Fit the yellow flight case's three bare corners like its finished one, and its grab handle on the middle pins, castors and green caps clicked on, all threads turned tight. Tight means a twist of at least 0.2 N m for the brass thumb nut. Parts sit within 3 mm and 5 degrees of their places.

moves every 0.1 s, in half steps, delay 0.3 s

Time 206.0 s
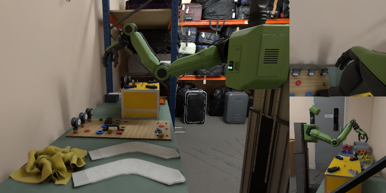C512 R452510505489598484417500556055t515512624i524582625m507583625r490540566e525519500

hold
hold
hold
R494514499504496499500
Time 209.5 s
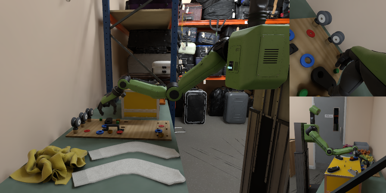C512 R444582513498595530400500495056t515512624i524582625m507583625r490540566e541547498

R500538500498500500500
R500532500
R500520500
R502512500
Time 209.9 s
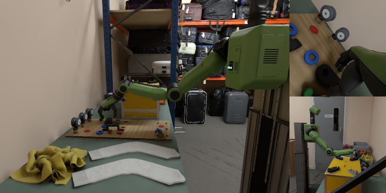C512 R444589513498595530400500494056t515512624i524582625m507583625r490540566e542548498

hold
hold
hold
hold
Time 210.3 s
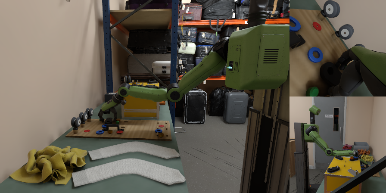C512 R444593513498596530400500495056t515512624i523583625m507583625r490540566e542548498

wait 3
R500502500
Ri501499500
hold
hold
Rt500505500i500495500m500495500
hold
Rt500505500i500495500m500495500
Rt500504500i500495500m500495500
Rt500504500i500495500m500495500
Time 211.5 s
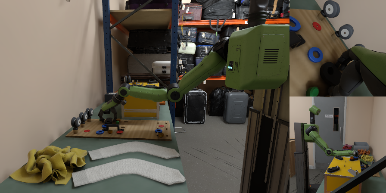C512 R444593513498596530400500495052t515514624i524582625m507580625r490540566e542548498

Ri500495500m500495500
Rt500503500i500495500m500495500
Rt500499500i500495500m500500499
Ri500494500
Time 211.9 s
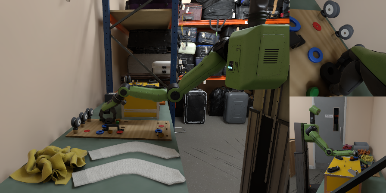C512 R444593513498596530400500495043t515519624i524579626m507574625r490540566e542548498

hold
Ri500494499
Ri500493499m500501500
hold
Rt500506499i500497499m500498500
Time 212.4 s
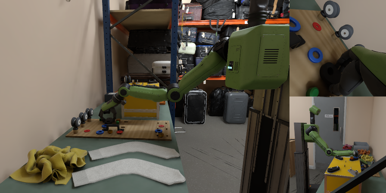C512 R444593513498596530400500495042t515518624i523576626m507574625r490540566e542548498

Rt501517497i499492499m499493499r500500497
Rt502527493i499487497m499488497
R500500500t502527493i499485497m499488496r500500497
R500494500t502527493i499483496m500487496r500500497
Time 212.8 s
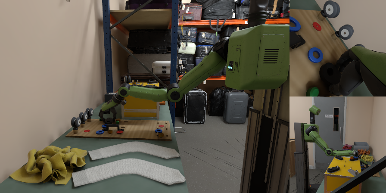C512 R444593513498596530400500495041t515518624i524574625m507574625r490540566e542548498

R500480500r500500497
R500456500502500500500t502524494i498485497m500489497r500500497
R500446500t502519496i498488498m500491498r500500497
R500454500
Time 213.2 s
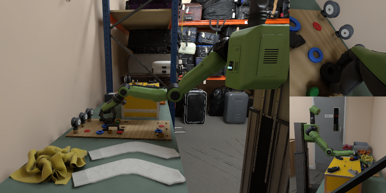C512 R444592513499596529400500495037t515521624i524573625m506572625r490540562e542548498

R500472500t502522495i499487497m499490497r500501498
Rt502526493i499486496m499489496r500501498
Rt503528492i498485496m499488496
Rm500488496r500501499
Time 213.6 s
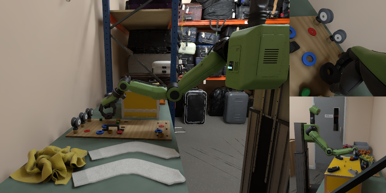C512 R444583513498595530400500495037t515520624i524573626m507572625r490540559e541547499

hold
Rr500502499
hold
hold
